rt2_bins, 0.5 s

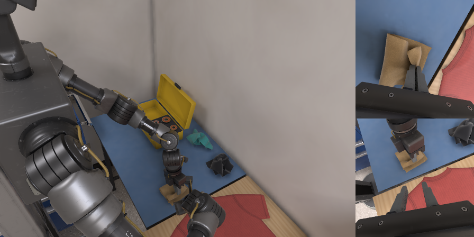R 434 -219 140, 18 50 -85, 97 -20 9, 34. L 478 -90 27, 5 -20 -98, 16 -97 21, 3. Base. Camera 88 -672 1072, 41 64 -65, 85 -52 3

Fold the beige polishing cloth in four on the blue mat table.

0 128 128 128 128 128 128 175 128 126 127 128 129 130 255 128 128 128
